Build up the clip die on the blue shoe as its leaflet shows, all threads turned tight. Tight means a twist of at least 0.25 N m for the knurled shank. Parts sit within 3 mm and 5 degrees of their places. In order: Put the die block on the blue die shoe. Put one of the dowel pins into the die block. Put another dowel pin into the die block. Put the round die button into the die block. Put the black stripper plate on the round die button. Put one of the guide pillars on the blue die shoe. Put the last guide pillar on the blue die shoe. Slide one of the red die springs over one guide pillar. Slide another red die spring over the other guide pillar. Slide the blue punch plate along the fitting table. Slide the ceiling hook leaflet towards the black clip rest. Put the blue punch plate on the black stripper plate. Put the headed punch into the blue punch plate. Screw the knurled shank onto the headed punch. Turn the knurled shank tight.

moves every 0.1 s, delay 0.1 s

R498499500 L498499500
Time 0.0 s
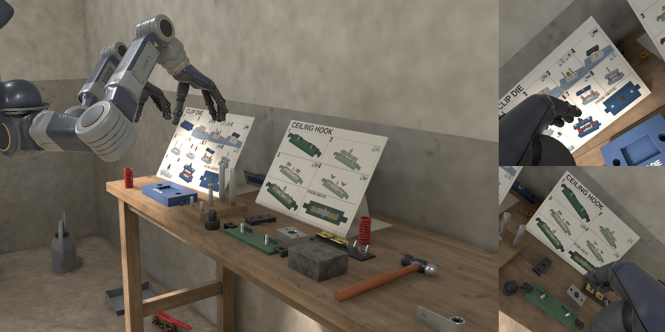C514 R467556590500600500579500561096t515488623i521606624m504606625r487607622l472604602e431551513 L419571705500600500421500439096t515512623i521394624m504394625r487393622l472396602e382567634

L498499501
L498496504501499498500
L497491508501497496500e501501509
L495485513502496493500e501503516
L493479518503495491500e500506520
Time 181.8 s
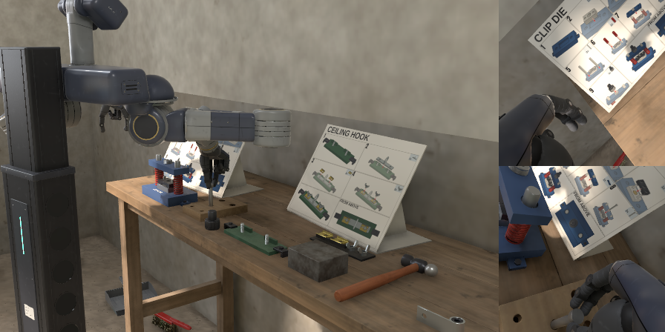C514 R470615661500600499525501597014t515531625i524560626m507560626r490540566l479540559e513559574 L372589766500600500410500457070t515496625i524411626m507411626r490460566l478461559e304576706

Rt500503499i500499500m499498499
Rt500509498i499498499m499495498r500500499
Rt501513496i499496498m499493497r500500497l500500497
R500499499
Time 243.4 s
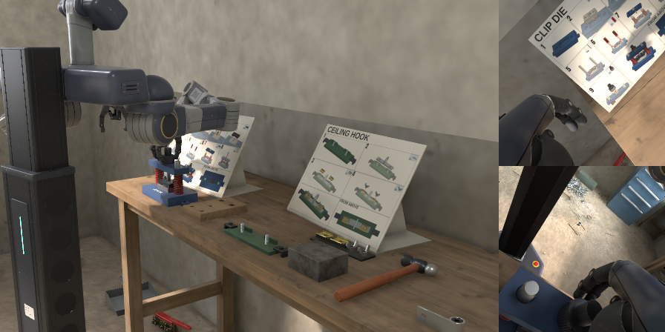C514 R431604706499600501416500446039t515519625i524573626m506573625r490540566l479539560e481561653 L372589766500600500410500457070t515496625i524411626m507411626r490460566l478461559e304576706

Rt500501500i500499500m501500500
Rt501514497i499495498m500495498r500500499l500500499
Rt502526493i498489497m500490496r500500497l500500497
R500500499500502500500t503532490i498485496m499485495
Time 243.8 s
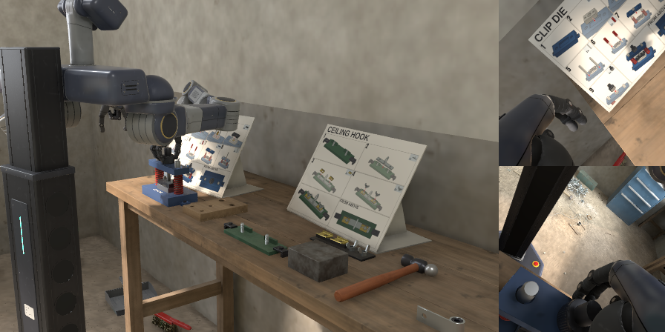C514 R431604706499600501416500446036t515520625i524571625m506572625r490540566l479539559e481561653 L372589766500600500410500457070t515496625i524411626m507411626r490460566l478461559e304576706

R500500498500512500500r500500497l501500497
R500499498501525500500t503531490i498484496m500485495r500500497
R500500498501538500500m500485495l501501498e531504475
R500500498500546500500r500500497l500500498
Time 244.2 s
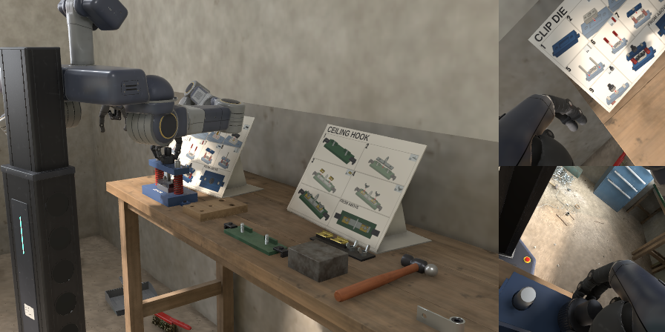C514 R431604706500600502407500463033t515522624i524570625m506571625r490540562l479539556e486563650 L372589766500600500410500457070t515496625i524411626m507411626r490460566l478461559e304576706

R500500498500549500500e532497466
R500500499500549500500r500501497l500500498
R500500499501546500500e519478475
R500499499501543500500e512465481
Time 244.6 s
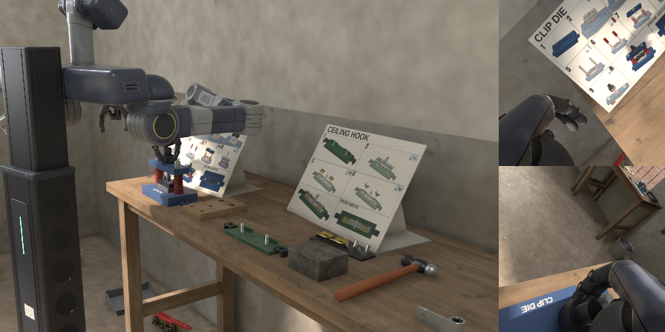C514 R431604706501600501406501534033t514522624i525570625m506571625r490540559l479539553e500561636 L372589766500600500410500457070t515496625i524411626m507411626r490460566l478461559e304576706

R501500499500541501500t504531490r499501499l500501499e504458487
R501500499500538501500
R501500498500536500500
R500500498500537500500r500501499l500501499e490485509
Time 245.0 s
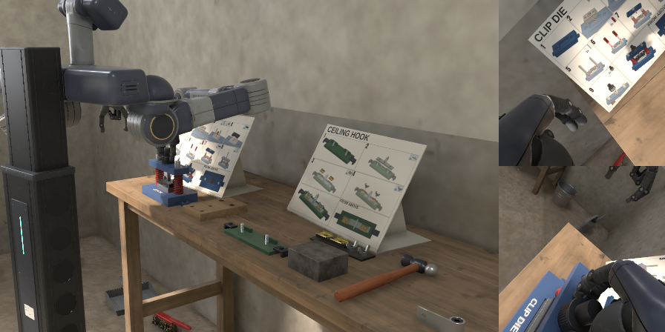C514 R431604706501600501443500582033t515522624i525570625m506571625r490542557l478541552e502544630 L372589766500600500410500457070t515496625i524411626m507411626r490460566l478461559e304576706

R500500498500538500500e491510517
R501500499500541500500e485511524
R501500499499546500500
R501500499499545499500t507530490m499484494
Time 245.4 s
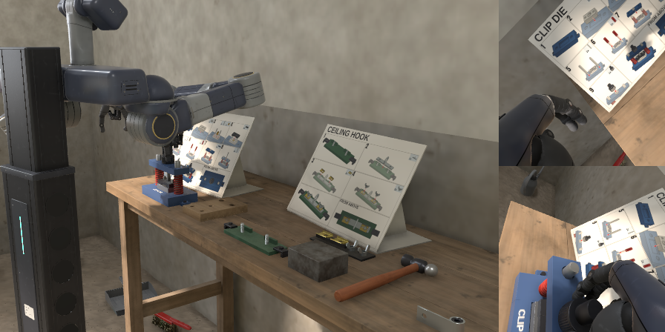C514 R431604706501600500497500600033t513523624i525570625m506572625r490542556l478541551e497542636 L372589766500600500410500457070t515496625i524411626m507411626r490460566l478461559e304576706

R501500498500536499500e473495525
R502500498500524500500t512530491m499482494
R502499497500512500500t515530490m499482493
hold
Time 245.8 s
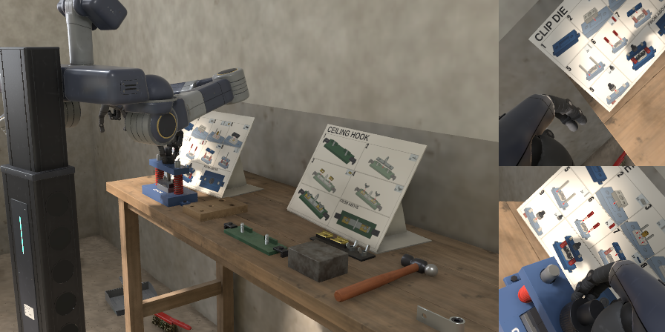C514 R430604706502600500547500588032t507523623i526569625m507573625r490542556l478541551e487541646 L371589767500600500410500457070t515496625i524411626m507411626r490460566l478461559e304576706

Rt518531490i495485495
hold
R502499498499502500500t511519496i497491498m499489497
Rt501504500i500498500m500498500
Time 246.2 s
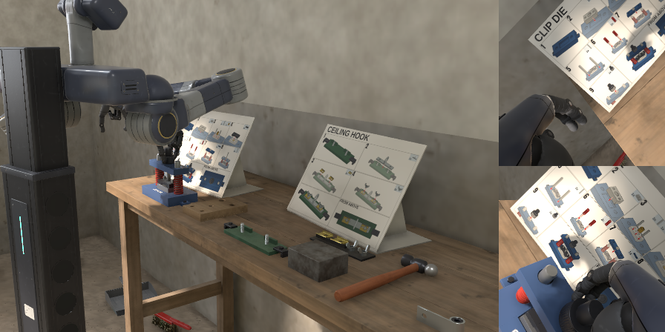C514 R430604706502600500549499587033t509523624i525569625m507572625r490542556l478541551e486540647 L372589767500600500410500457070t515496625i524411626m507411626r490460566l478461559e304576706

Rt499499500i501501500m500501500
R501498498t499499500i500502500m500503500
Rt499498499i500502500m500504500
R499498499t500494500i500505500m500506500r500499501l500499501
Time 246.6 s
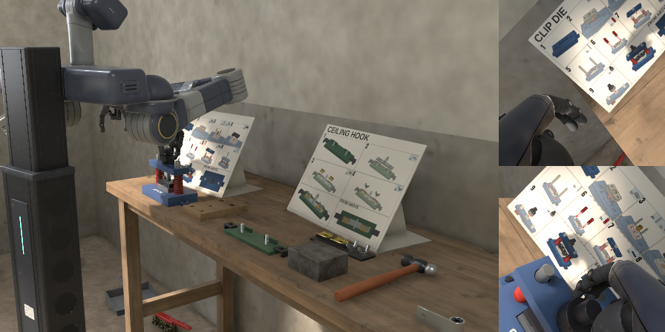C514 R431604706502600499551500586037t508520624i526572626m507574626r490542556l478541551e486540647 L372589766500600500410500457070t515496625i524411626m507411626r490460566l478461559e304576706

R499498499t504490500i499511500m500509500r500497503l501498503
R500498498t505492501i498509500m500505500r500498506l501498505
R500498498t505496501
Rt503499500i499501500r500500503
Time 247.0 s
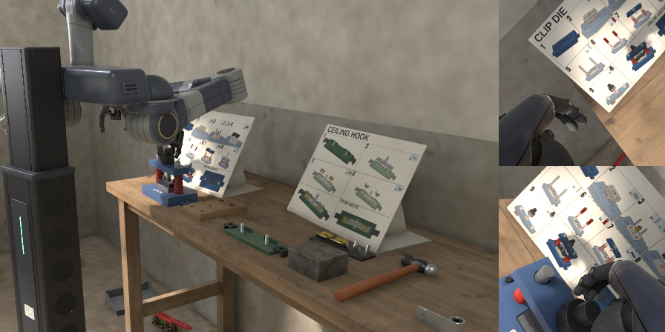C514 R431603706502600499551500586055t511512624i525582626m507582626r490540560l479539554e486540647 L372589766500600500410500457070t515496625i524411626m507411626r490460566l478461559e304576706

Rt502501500r500500502l500500502
Rr500500502
Rr500500502l500500502
R500496499t501501500m500499500r500500503l501500502
R500488499t501510499i499495499m499494499r500500501l501500501e499492498
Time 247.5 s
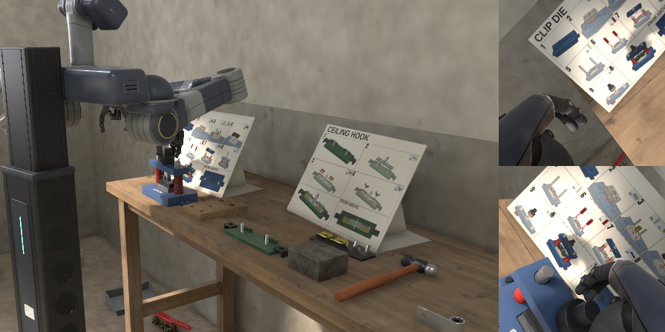C514 R431603706502600499551500586056t515511625i524583626m507582626r490540564l478539558e486540647 L372589766500600500410500457070t515496625i524411626m507411626r490460566l478461559e304576706

R501477498t500501500i499500500m500499500r500500501l500500501e499488496
R505464496t501512499i499494500m500493499r500500499l500500499e502484491
R514459492499501499500t500498500i500499500m500501500r500500501l500500501e510492488
R528465485498503499500m500501500e518498482
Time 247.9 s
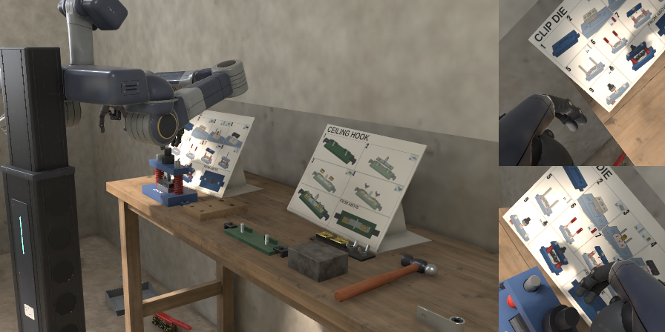C514 R432591705502600499551500586042t516520624i523578626m506576625r490540565l479539559e486535644 L372589766500600500410500457070t515496625i524411626m507411626r490460566l478461559e304576706

R539475480497503499500e524496473
R544483477497503498500e526494466
R546487476498504498500e525497464
R546489475497504498500e524504465
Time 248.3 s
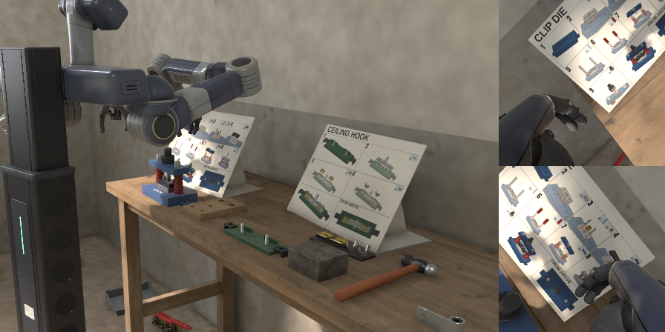C514 R450581696504600495555502583049t515515624i523579625m506579625r490540566l479539560e496533633 L372589766500600500410500457070t515496625i524411626m507411626r490460566l478461559e304576706

R546491475496504498500e523513468
R546491476497504499500
R546490477497504499500e517511466
R546490476496504498500e515514468
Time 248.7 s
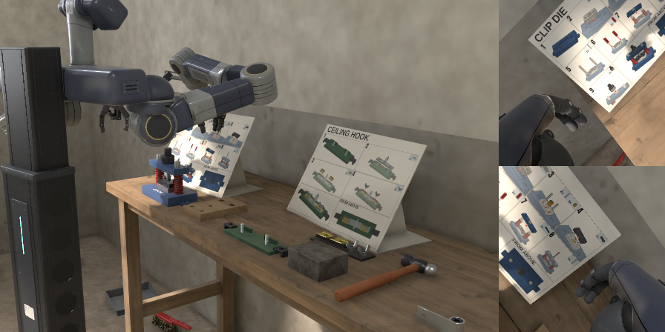C514 R471576686505599490560504580049t515515624i523579625m506579625r490540566l479539560e507537617 L372589766500600500410500457070t515496625i524411626m507411626r490460566l478461559e304576706

R546491476496504498500e513518471
R547491476497504498500e509513471
R547490476497504498500e507512472
R546490476496504498500e506513475
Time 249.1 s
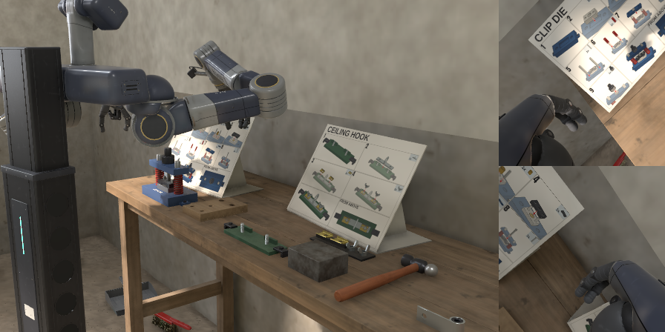C514 R492572676507599485565507576049t515515624i523579625m506579625r490540566l479539560e512543603 L372589766500600500410500457070t515496625i524411626m507411626r490460566l478461559e304576706

R546491476496505498500e504510476
R546491476496505498500e502507479
R546490476497504498500e501506479
R546490476497504499500
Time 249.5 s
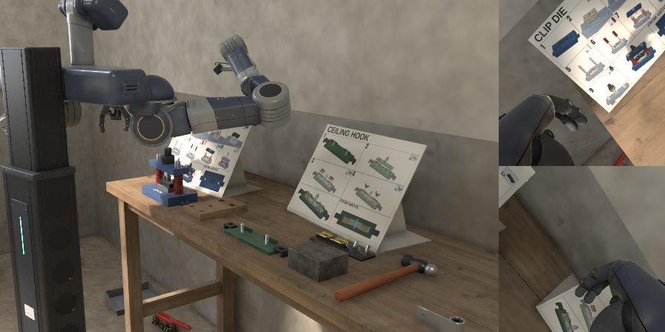C514 R512568666508597478570510570049t515515624i523579625m506579625r490540566l479539560e514548592 L372589766500600500410500457070t515496625i524411626m507411626r490460566l478461559e304576706

R547491476496504499500e500504485
R546490477496504498500
R546491477497504498500
R547492477497504498500
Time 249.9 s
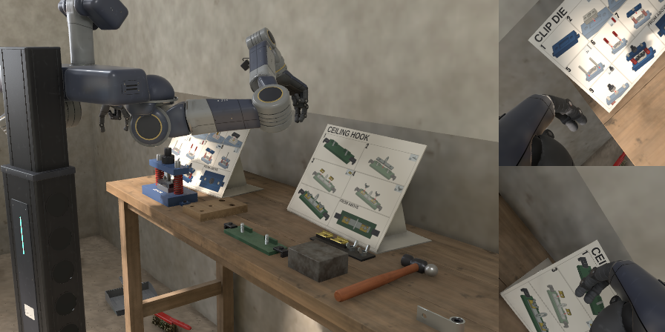C514 R533564655508596473575512565049t515515624i523579625m506579625r490540566l479539560e514549584 L372589766500600500410500457070t515496625i524411626m507411626r490460566l478461559e304576706

R547493477497504499500e500502498
R547494477496504499500e500501501
R548496479496504498500e501500506
R549496481497504498500e501500509
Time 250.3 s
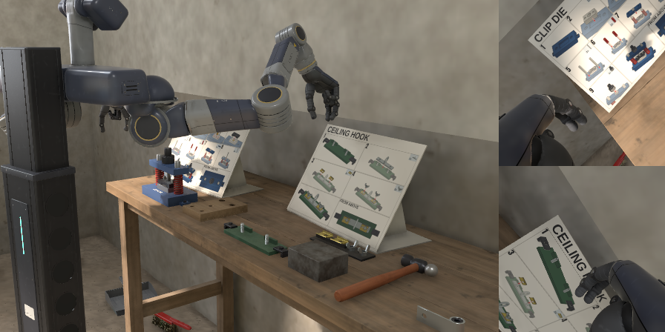C514 R555561645507594467579515560049t515515624i523579625m506579625r490540566l479539560e514549582 L372589766500600500410500457070t515496625i524411626m507411626r490460566l478461559e304576706

R548499481497504499500e501498512
R548499481497504498500e501498516
R549500482498503498500e500498519
R549502483498503498500e500496527
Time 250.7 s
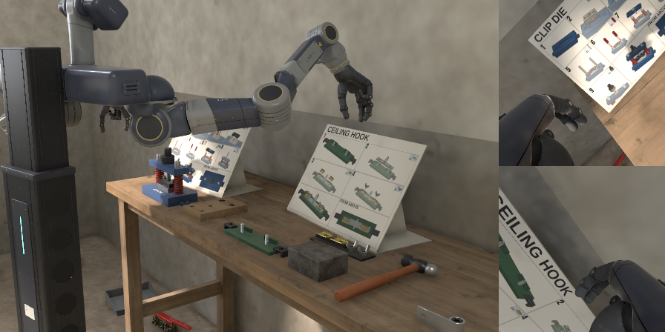C514 R577560637506592462582517554049t515515624i523579625m506579625r490540566l479539560e514548587 L372589766500600500410500457070t515496625i524411626m507411626r490460566l478461559e304576706

R544506483498502499500e498496528
R530515485498501499500
R516520487
R506518491
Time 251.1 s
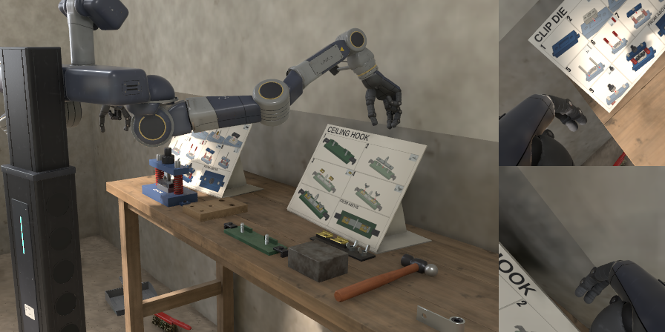C514 R593566630504591459584519551049t515515624i523579625m506579625r490540566l479539560e514547596 L372589766500600500410500457070t515496625i524411626m507411626r490460566l478461559e304576706

R500512495
hold
R498501500
hold
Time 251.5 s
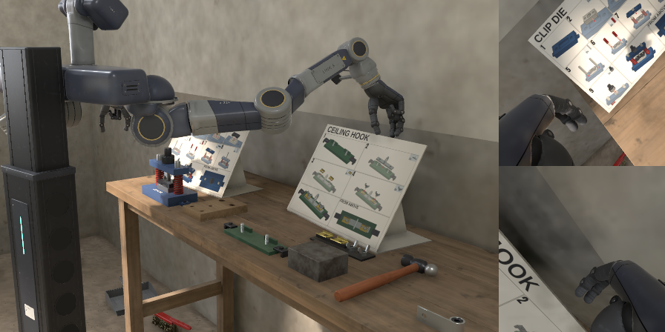C514 R594570628505591459584518551049t515515624i523579625m506579625r490540566l479539560e515551593 L372589766500600500410500457070t515496625i524411626m507411626r490460566l478461559e304576706

hold
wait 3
R498499500
hold
hold
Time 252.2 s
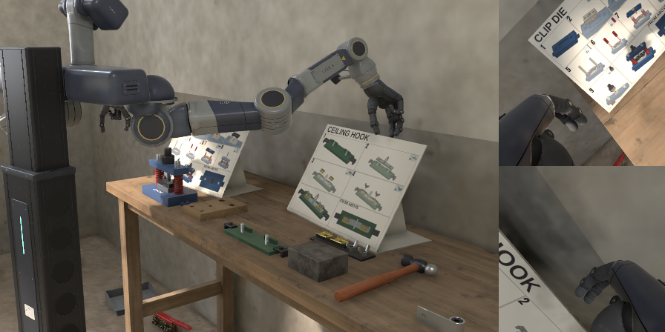C514 R594570629505591459584518551049t515515624i523579625m506579625r490540566l479539560e515551593 L372589766500600500410500457070t515496625i524411626m507411626r490460566l478461559e304576706

R498503498t500503500i500498500m500498500
R497507498t500505500i500495500m500495500
R497508498
R497508498t500504500i500495500m500495500
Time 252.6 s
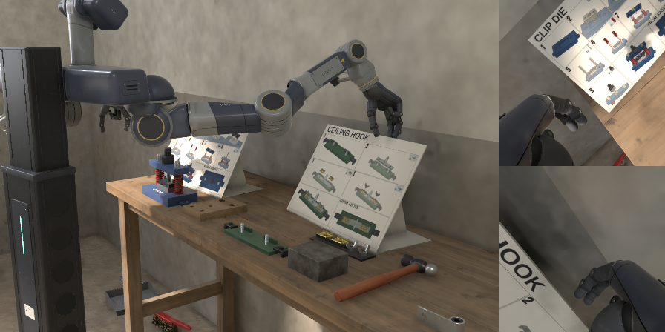C514 R593572628506591459584518551042t515518624i523576625m506575625r490540566l479539560e515553592 L372589766500600500410500457070t515496625i524411626m507411626r490460566l478461559e304576706

R497508498t500503500i500495500m500495500
R498507498t500503500i500496500m500495500
R498504498t500503500i500495500m500495500
Rt500504500i500496500m500495500
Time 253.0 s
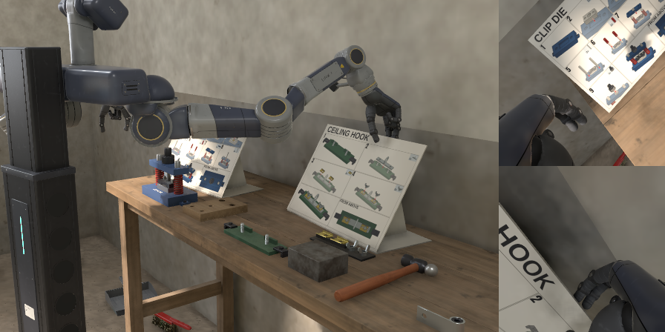C514 R592575628505591459584518551032t515522624i523570625m506569625r490540566l479539560e515556590 L372589766500600500410500457070t515496625i524411626m507411626r490460566l478461559e304576706

R499500499t500504500i500495500m500495500
Rt500504500i500495500m500495500
Rt500504500i500495500m500495500
Rt499504500i500495500m500495500
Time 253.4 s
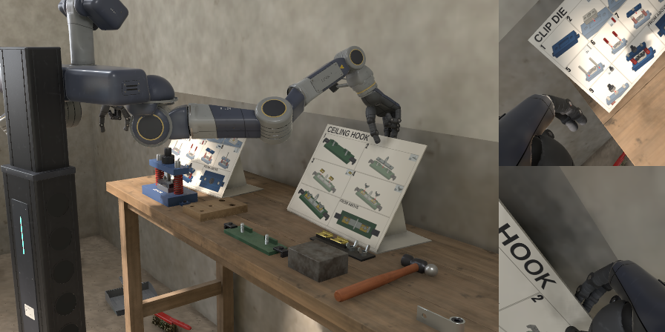C514 R592576628505591459584518551021t516527624i523564625m506563625r490540566l479539560e515557590 L372589766500600500410500457070t515496625i524411626m507411626r490460566l478461559e304576706

Rt499504500i500495500m500495500
Rt500504500i500495500m500495500
Rt500504500i500495500m500495500
Rt500505500i500495500m500495500
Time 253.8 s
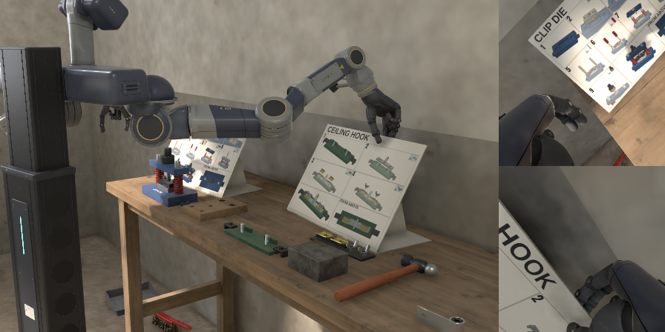C514 R592576628505591459584518551010t515532624i523557626m506556625r490540566l479539560e515557590 L372589766500600500410500457070t515496625i524411626m507411626r490460566l478461559e304576706

Rt500505500i500495500m500499500
Rt500505500i500495500
R499500499t500505500
R498500500t500505500i500498499
